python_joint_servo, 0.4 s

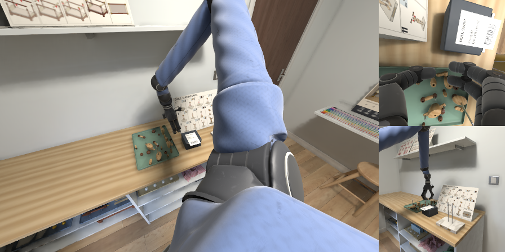R joints -38 134 1 113 -47 21 -16, 563 -581 115, -19 -4 -98, -85 51 15, 23, tips 0 -23 159, 15 22 160, -15 22 160. Torso joints 717. Base. Head -56 40. Camera 103 -78 723, 43 -64 -65, -83 -56 0
arm.servo_j([-0.660, 2.332, 0.016, 1.980, -0.818, 0.370, -0.279])
arm.gripper.move(0.023)
arm.move_thumb(0.000, -0.023, 0.159)
arm.move_index(0.015, 0.022, 0.160)
arm.move_middle(-0.015, 0.022, 0.160)
torso.move(0.717)
base.move(0.000, 0.000, 0.000)
head.move(-0.981, 0.695)

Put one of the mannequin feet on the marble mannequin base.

arm.servo_j([-0.681, 2.336, 0.049, 2.040, -0.807, 0.243, -0.879])
arm.gripper.move(0.024)
arm.move_thumb(0.000, -0.024, 0.159)
arm.move_index(0.015, 0.023, 0.160)
arm.move_middle(-0.015, 0.023, 0.160)
head.move(-0.978, 0.695)
